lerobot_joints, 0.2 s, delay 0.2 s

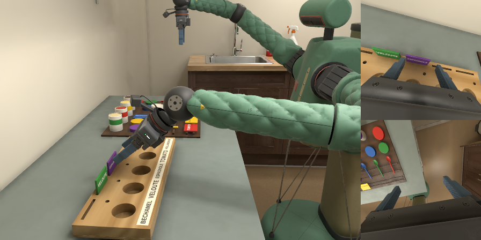R joints 133 46 -109 102 -60 97 -127, 703 -231 294, 0 0 -100, 0 -100 0, 110. L joints 121 84 -117 103 75 -46 25, 805 654 83, 76 -1 -65, -2 -100 0, 78. Torso joints 477. Base. Camera 595 1368 429, 7 -94 -34, -100 -7 -1
{"right_j1.pos": 132.7, "right_j2.pos": 46.3, "right_j3.pos": -108.8, "right_j4.pos": 102.4, "right_j5.pos": -59.6, "right_j6.pos": 96.7, "right_j7.pos": -126.8, "right_grip.pos": 100, "left_j1.pos": 121.2, "left_j2.pos": 84.2, "left_j3.pos": -117.4, "left_j4.pos": 103.3, "left_j5.pos": 74.9, "left_j6.pos": -45.7, "left_j7.pos": 24.9, "left_grip.pos": 71, "t1.pos": 476.8, "forward.pos": 0.0, "left.pos": 0.0, "turn_left.pos": 0.0}

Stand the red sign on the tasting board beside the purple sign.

{"right_j1.pos": 132.6, "right_j2.pos": 46.2, "right_j3.pos": -108.8, "right_j4.pos": 102.3, "right_j5.pos": -59.6, "right_j6.pos": 96.8, "right_j7.pos": -126.9, "right_grip.pos": 100, "left_j1.pos": 123.9, "left_j2.pos": 80.2, "left_j3.pos": -116.1, "left_j4.pos": 105.7, "left_j5.pos": 82.1, "left_j6.pos": -62.9, "left_j7.pos": 26.6, "left_grip.pos": 70, "t1.pos": 476.5, "forward.pos": 0.0, "left.pos": 0.0, "turn_left.pos": 0.0}
